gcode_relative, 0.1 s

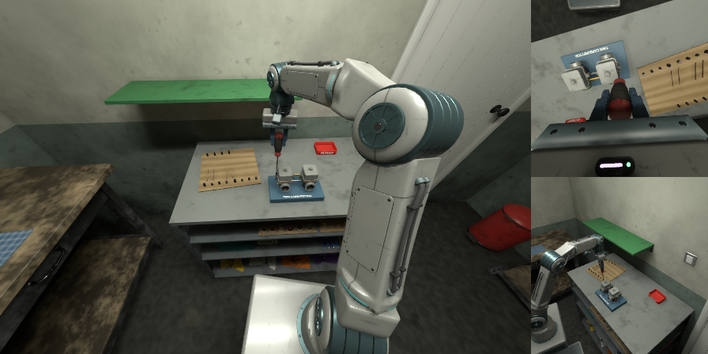R 554 186 289, 5 0 -100, -4 100 0, 31. Camera 3 161 673, 69 9 -72, 13 -99 0

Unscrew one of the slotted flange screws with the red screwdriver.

G91 G1 X1.1 Y-0.9 Z0.0 A0.0 B0.1 C12.2 S22.6
